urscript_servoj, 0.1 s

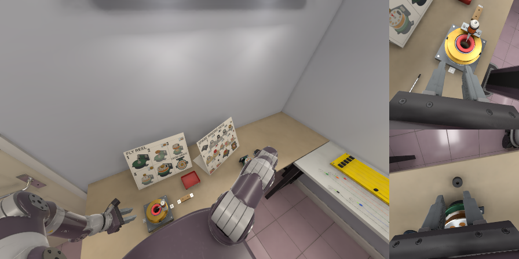R joints 70 84 21 25 0 49 -70, 244 -688 58, 0 0 -100, -1 100 0, 35. L joints 25 17 69 92 76 37 6, 325 169 175, 15 -57 -81, -96 -27 1, 34. Torso joints 869. Base. Camera 15 -40 950, 65 -33 -69, -45 -89 0
servoj([1.2177, 1.4682, 0.3720, 0.4442, 0.0009, 0.8502, -1.2295]) # right
rq_move(159) # right
servoj([0.4425, 0.2896, 1.1970, 1.6047, 1.3244, 0.6426, 0.0983]) # left
rq_move(164) # left
set_torso([0.869])
set_base([0.000, 0.000, 0.0000])

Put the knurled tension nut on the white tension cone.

servoj([1.2179, 1.4621, 0.3801, 0.4474, 0.0020, 0.8388, -1.2294]) # right
servoj([0.4410, 0.2889, 1.1973, 1.6050, 1.3256, 0.6421, 0.0985]) # left
set_base([0.000, 0.000, 0.0002])
